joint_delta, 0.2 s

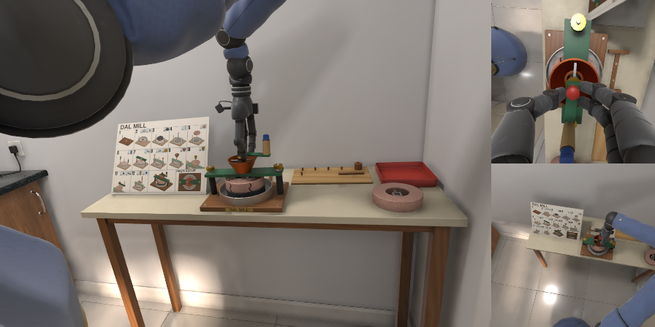R joints -6 117 -13 111 -59 20 161, 544 -695 171, 4 5 -100, 70 -72 -1, 19, tips 0 -23 176, 15 20 178, -15 19 178. Torso joints 675. Base. Camera -239 -252 428, 83 -46 -32, -52 -85 -12

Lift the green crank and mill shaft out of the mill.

R477515521498488506506484t500508498i500490497m500491498 B500500500
